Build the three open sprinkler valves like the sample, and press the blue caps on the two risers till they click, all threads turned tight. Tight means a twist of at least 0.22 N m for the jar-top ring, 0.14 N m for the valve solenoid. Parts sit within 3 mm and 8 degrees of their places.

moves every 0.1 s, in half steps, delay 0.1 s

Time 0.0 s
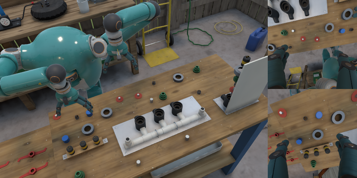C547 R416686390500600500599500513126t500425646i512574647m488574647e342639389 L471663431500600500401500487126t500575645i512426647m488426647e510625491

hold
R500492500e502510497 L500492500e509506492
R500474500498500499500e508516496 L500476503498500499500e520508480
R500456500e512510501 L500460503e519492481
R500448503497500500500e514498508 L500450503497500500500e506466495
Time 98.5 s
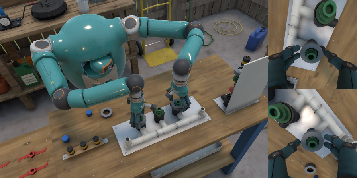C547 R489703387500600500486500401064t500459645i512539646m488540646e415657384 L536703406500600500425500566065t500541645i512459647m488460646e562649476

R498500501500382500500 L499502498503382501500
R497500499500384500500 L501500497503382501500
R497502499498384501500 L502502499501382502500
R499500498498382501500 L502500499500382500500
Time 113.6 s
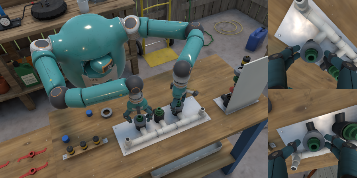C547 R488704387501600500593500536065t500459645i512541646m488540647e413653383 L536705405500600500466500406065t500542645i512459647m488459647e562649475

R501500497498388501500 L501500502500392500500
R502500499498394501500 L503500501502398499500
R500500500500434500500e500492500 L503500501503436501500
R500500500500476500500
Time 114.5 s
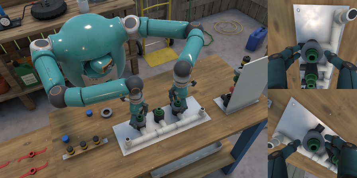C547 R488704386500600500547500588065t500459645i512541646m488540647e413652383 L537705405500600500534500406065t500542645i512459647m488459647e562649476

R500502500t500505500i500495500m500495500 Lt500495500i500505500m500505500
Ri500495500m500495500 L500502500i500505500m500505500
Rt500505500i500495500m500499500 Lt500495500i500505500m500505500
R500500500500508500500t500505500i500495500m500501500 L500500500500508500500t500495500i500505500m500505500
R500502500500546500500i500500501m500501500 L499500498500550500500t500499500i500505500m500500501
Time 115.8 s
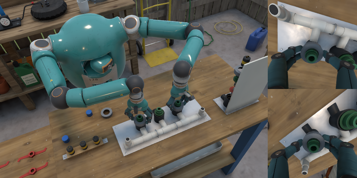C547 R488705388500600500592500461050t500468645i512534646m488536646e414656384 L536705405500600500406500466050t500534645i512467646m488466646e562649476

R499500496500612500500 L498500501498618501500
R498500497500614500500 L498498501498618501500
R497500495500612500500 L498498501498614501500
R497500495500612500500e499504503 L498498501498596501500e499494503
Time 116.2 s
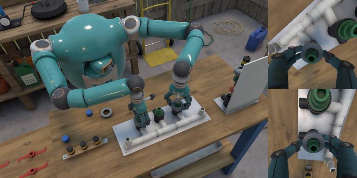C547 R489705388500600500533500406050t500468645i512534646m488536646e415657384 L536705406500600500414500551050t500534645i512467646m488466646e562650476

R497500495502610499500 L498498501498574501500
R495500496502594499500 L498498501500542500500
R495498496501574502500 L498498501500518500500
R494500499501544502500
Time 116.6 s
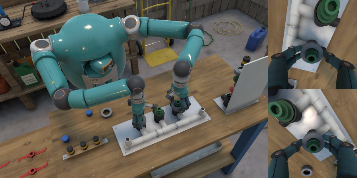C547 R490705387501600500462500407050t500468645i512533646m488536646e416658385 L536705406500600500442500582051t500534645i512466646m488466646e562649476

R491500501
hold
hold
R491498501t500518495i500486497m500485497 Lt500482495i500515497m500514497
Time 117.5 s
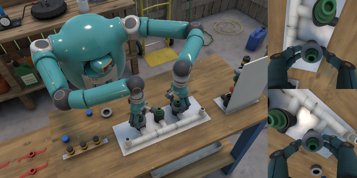C547 R489703387500600500451500413057t500463645i512536647m488538646e415658385 L536704406500600500444500583057t500537645i512463647m488462646e562648476

R500454500t500493500m500503500e501458494 L501454502i500493500m500493500
R497450499t500494500e499452496 L498450501i500495500m500495500
R484458494500494500500t500498500e487464492 L484458501500496500500i500498500m500498500
R467470486500486500500e469476483 L466472499500488500500
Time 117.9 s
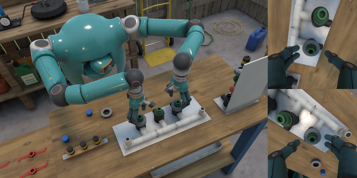C547 R488693386500600500452500412067t500457645i512541647m488542646e414649383 L535694406500600500443500582069t500543645i512457647m488457646e562645475

R435484472500474500500e437476468 L430484499502474499500t500501501
R405488460500460500500e405482460 L399488501502462499500
R385492452500446500500e388494463 L379492503502448499500
R379500449501440502500 L371498503503438501500
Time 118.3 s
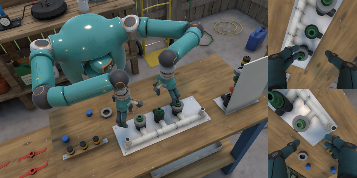C547 R469690379501600499479500402067t500457645i512541647m488542646e395646376 L515691406501600500423501564070t500544646i512457647m488457646e559645466

R378500448499438503500 L371500503501434502500
R379500449499436503500 L370500501501432502500
R379500449501434502500 L370500501501430502500
R378500448501436502500 L370500501503432501500
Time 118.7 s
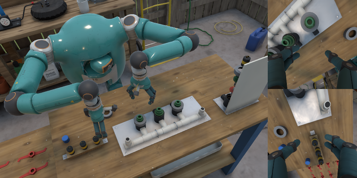C547 R442691368500600500526500403067t500457645i512541647m488542646e369648373 L486691406500600500402500519070t500544646i512457647m488457646e548646447

R378502448498436501500 L370502501503432501500
R383506452498436501500 L373508502501432502500
R397516459501440502500e411494526 L383524502500430500500
R419526466501450502500 L400542503500432500500
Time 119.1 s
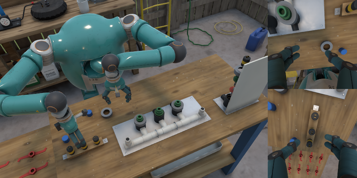C547 R417692357501600500567500425067t500457645i512541647m488542646e346647378 L459693407501600500405501469070t500544646i512457647m488457646e529646430

R448530477498464501500 L428560501501440502500
R476528490498478501500 L457568500501452502500
R492520496 L478560500501466502500
R501508497500496500500 L493540500500480500500
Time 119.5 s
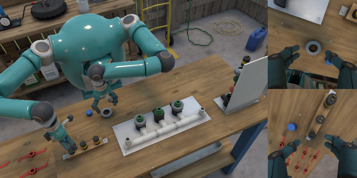C547 R409698354500600500579500439067t500457645i512541647m488542646e340649381 L447707407500600500422500437070t500544646i512457647m488457646e520654425

L500520500500490500500
R501502502 L500510500
hold
hold
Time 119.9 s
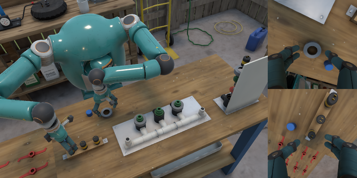C547 R410698354500600500580500440067t500457645i512541647m488542646e340649381 L447710407500600500425500434070t500544646i512457647m488457646e520655425

hold
L496502505t500498500i500502500m500502500
L493506507t500491499i500507500m500508500
L493516504t500497500i500503500m500503500
L498524501t500489498i500509499m500509499
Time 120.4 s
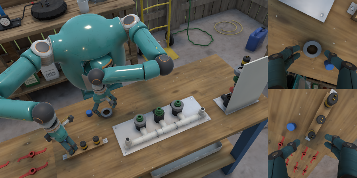C547 R410698354500600500580500440067t500457645i512541647m488542646e340649381 L446712408500600500425500434060t500539645i512461647m488461646e519657425

L500526500t500503500i500499500m500498500
L500524500i500498500
L500520500
L500514500
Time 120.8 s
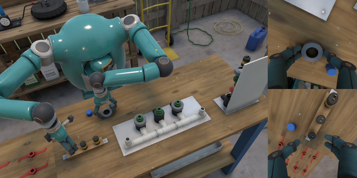C547 R410698354500600500580500440067t500457645i512541647m488542646e340649381 L446717408500600500425500434063t500541645i512461647m488460646e519660425

hold
L500502500
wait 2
Lt500495500i500505500m500505500
L500502500
Lt500495500
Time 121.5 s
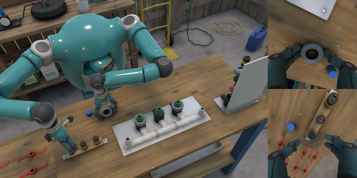C547 R410698354500600500580500440067t500457645i512541647m488542646e340649381 L446718408500600500425500434059t500538645i512461647m488462646e519660425

L500500500t500495500i500505500m500505500
L500484500500498500500t500495500i500505500m500505500
L502462499500492500500t500501500i500505500m500500501
L511428498500476500500t500499500i500501500m500501500
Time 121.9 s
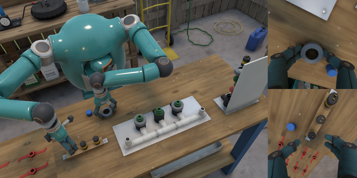C547 R410698354500600500580500440067t500457645i512541647m488542646e340649381 L446714408500600500427501432054t500536646i512465647m488464647e519658425

L524402496500454500500t500486497i500509498m500510498
L548400492500430500500t500472492i500519496m500521495
L571416488502410499500t500464486i500527492m500528492e556442532
R500500500 L597444483502400499500t500466487
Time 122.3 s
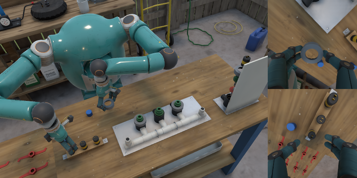C547 R410698354500600500580500440067t500457645i512541647m488542646e340649381 L456694406500600500468500405051t500534645i512466646m488465646e527646429

L618468478502396499500t500466487i500528492m500529492
L630490477503394501500
L633498475502394499500
L632502473502394499500
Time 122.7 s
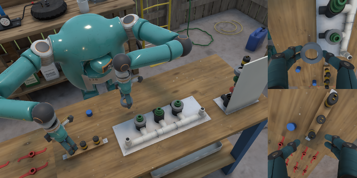C547 R410698354500600500580500440067t500457645i512541647m488542646e340649381 L483689401499600500545500411050t500533645i512466646m488465646e544642444

L630502474502396499500
L618504478502404499500
L599508481502416499500
L566514487502440499500
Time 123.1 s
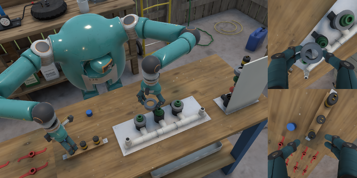C547 R410698354500600500580500440067t500457645i512541647m488542646e340649381 L509690396499600500593501464050t500533645i512466646m488465646e554642456

L538516491501464497500
L517516496499482498500
L506514498
L500510500
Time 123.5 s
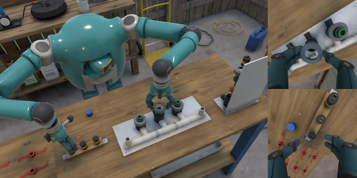C547 R410698354500600500580500440067t500457645i512541647m488542646e340649381 L515694395500600500598500481050t500533645i512466646m488465646e555643458

L498506501
hold
L500502500
hold
hold
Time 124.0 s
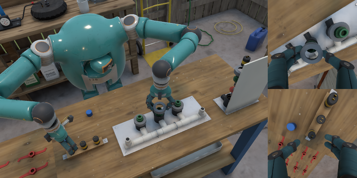C547 R410698354500600500580500440067t500457645i512541647m488542646e340649381 L514695395500600500598500480050t500533645i512466646m488465646e555643458

hold
R501502504t500509500i500492500m500492500 L499500503
R501506509t500512500i500488500m500488500 L499504506
R500518507t500512500i500488500m500488500 L499514506
R501530502t500512500i500488500m500488500 L499522503
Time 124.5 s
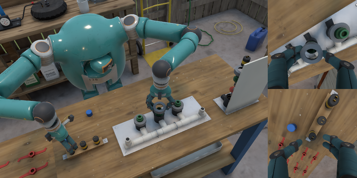C547 R410700355500600500580500440048t500467645i512532647m488532647e340649381 L514696396500600500598500480050t500533645i512466646m488465646e555644459

R502534499t500504500i500497500m500497500 L500524500
R500530500t500514496i500489497m500489497 L500522500
R500524500t500501500i500499500m500499500 L500522500
R501516502t500512497i500490498m500490498 L500518500
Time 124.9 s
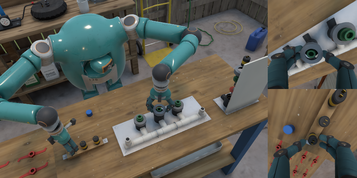C547 R410707355500600500580500440028t500478643i512523645m488523645e340652381 L514701396500600500598500480050t500533645i512466646m488465646e555646459

R500508500t500497502i500500501m500500501 L500514500
Rt500506499i500495499m500495499 L500510500500508500500
R500500500t500495502i500503501m500503501 L502506499500548500500
L502502496499594498500e499496498
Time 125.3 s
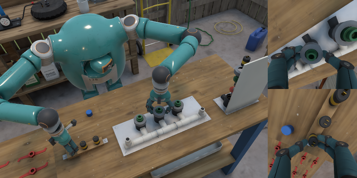C547 R410708355500600500580500440023t500480644i512521645m488521645e340653381 L514703396500600500594500465050t500533645i512466646m488465646e555647459

Ri500503501 L501502497497614499500
L501502497497618499500
L499502496497618499500
L498502497497620499500
